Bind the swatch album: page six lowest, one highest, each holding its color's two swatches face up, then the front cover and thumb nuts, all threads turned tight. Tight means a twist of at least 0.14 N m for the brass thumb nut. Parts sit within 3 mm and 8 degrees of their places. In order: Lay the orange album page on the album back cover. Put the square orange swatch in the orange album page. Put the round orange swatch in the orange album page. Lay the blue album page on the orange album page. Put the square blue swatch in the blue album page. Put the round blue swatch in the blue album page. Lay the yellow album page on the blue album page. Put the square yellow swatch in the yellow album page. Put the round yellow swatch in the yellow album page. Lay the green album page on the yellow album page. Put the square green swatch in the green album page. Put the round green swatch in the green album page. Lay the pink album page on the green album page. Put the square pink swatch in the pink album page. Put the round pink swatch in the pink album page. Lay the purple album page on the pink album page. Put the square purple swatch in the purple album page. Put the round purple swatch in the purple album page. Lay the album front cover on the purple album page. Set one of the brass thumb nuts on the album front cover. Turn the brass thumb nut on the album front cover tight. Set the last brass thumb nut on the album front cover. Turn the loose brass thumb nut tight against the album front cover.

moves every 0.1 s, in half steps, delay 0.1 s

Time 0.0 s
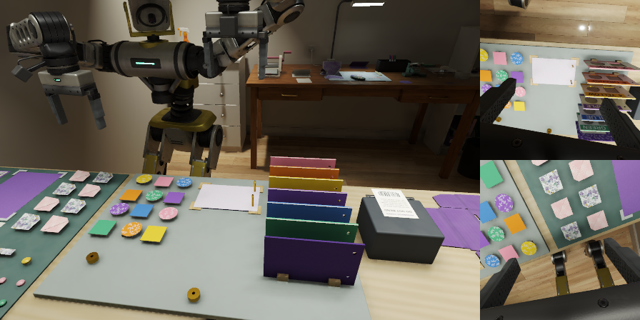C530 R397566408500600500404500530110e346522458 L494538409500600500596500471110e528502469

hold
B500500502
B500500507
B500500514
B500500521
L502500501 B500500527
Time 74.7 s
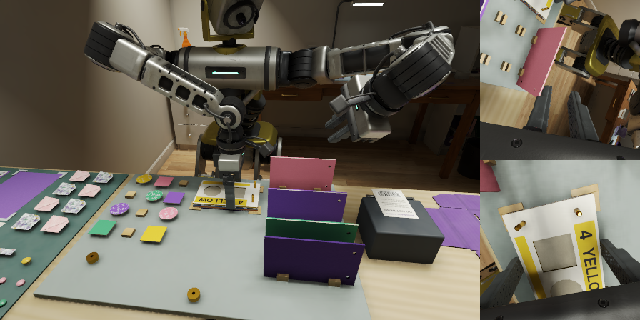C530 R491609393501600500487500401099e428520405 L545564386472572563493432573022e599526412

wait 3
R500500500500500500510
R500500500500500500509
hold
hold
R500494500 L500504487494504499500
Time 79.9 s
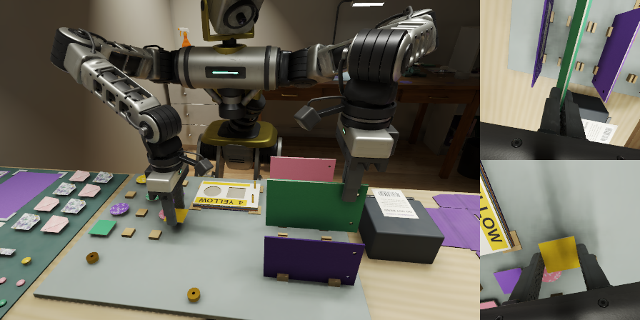C530 R466604373500600500487500401043e408522409 L540567341500600500513500599003e581517400

R578502559e545488490 L500474500
R579502562e551488491 L500492500
R579500562e554488493
R574502558e556490494
R563506550
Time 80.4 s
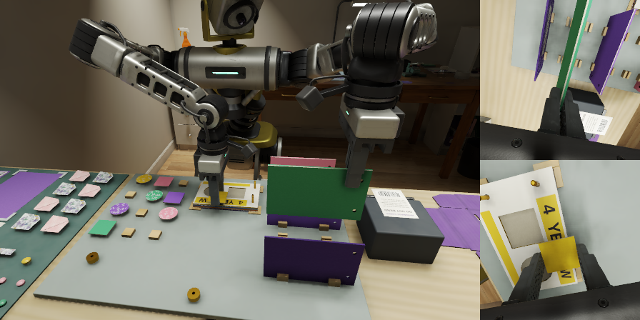C530 R487605389500600500487500401043e423519407 L540565341500600500513500599003e581516400

R550510539
R529512523
R510510507
R502506501
hold
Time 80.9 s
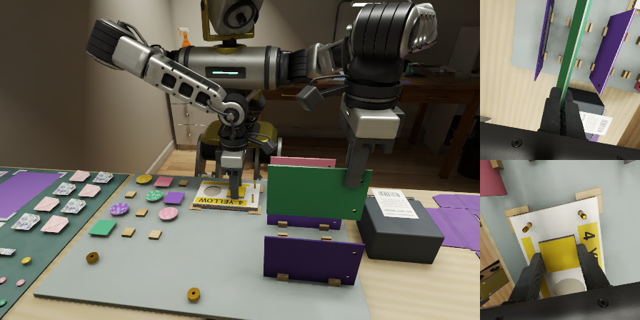C530 R492607393500600500487500401043e429520406 L540565341500600500513500599003e581516400

hold
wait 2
R498500499500500500510
R498500499500500500507
R500500500
hold
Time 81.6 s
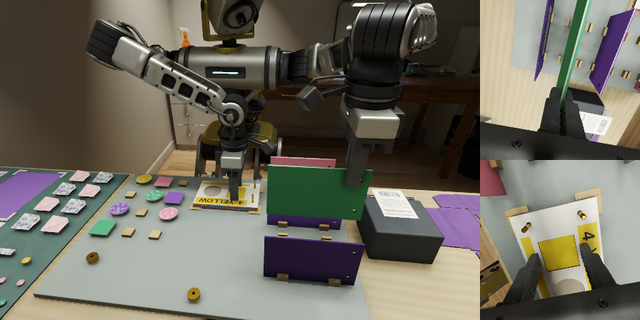C530 R492607393500600500487500401050e429520406 L540565341500600500513500599003e581516400

hold
hold
R500492500
R497484501500500500503 L500500504502500501500
R480482506 L501500521512496503500
R456486512 L503500539523490507500
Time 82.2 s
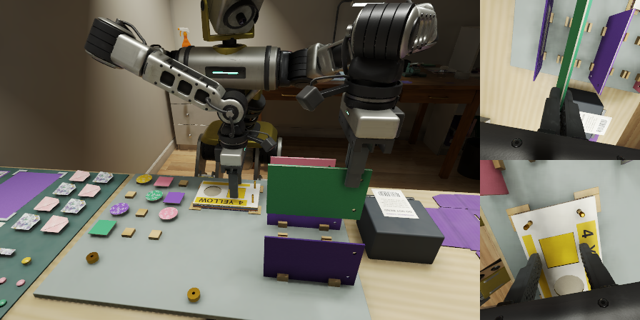C530 R490605394500600500487500401050e427518406 L540565343499600503512497599003e581516400

R431492520e439478517 L506500561531488508500
R412498527500500500503e422478525 L507498579533486509500
R404500530500500500503e415484530 L508498586535486510500
R402500529e414488536 L508498586535486510500
R402502529e415490544 L509498584535486510500
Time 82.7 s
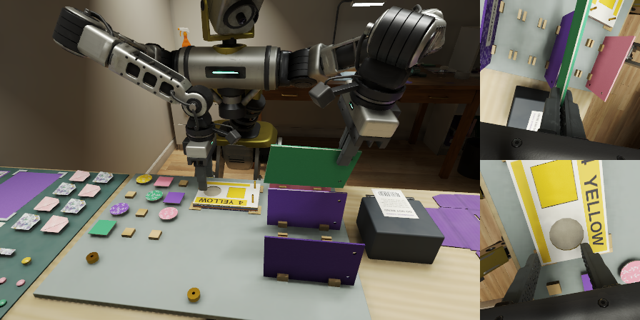C530 R467604401501600499487500401053e405513414 L542565363488594533501467594003e589519405

R402502529 L509496584536486508500
R402500529 L509496579538486509500
R404500530e406518566 L505496573535488510500e530516525
R404500530e399544576 L504494557531488508500
R405502528e403558587 L503494539528490507500
